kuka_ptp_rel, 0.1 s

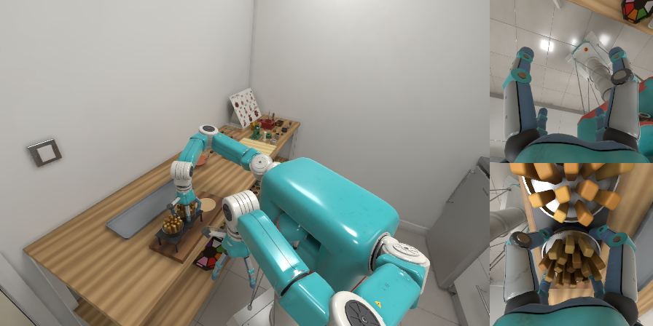R joints 61 91 -52 125 -82 88 -28, 361 -372 960, 0 -1 -100, -22 -98 1, 70, tips 0 -43 123, 42 0 123, 0 41 123, -41 0 123. L joints 106 29 -66 99 -72 97 4, 355 -6 1067, 0 0 -100, 0 -100 0, 126, tips 0 73 123, 73 0 123, 0 -73 123, -73 0 123. Torso joints 406. Base. Camera 583 296 1638, -52 -67 -53, -81 58 6

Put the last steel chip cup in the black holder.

R: GRIP(55.6)
R: SET_thumb({thumb_x 0.0, thumb_y -3.0, thumb_z 0.0})
R: SET_index({index_x 10.0, index_y -1.0, index_z 2.0})
R: SET_middle({middle_x 0.0, middle_y 8.0, middle_z 2.0})
R: SET_ring({ring_x -9.0, ring_y -1.0, ring_z 2.0})
